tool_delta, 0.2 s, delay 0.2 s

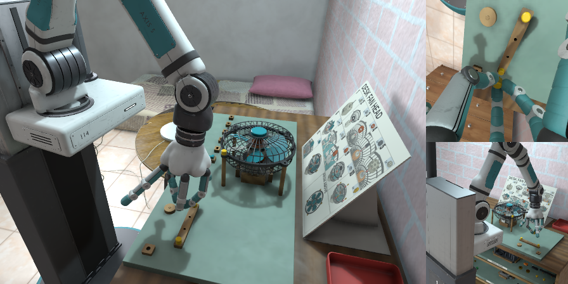R -75 453 491, -18 97 -13, 64 2 -77, 8, tips 0 -10 144, 112 -37 130, 8 10 145, -7 11 145, -111 -36 131. Base. Camera 567, 0 52 85, 100 0 0

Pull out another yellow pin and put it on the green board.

R512502551499500500510t500528476i500500500m483477478r517476477l500500500 B500500500
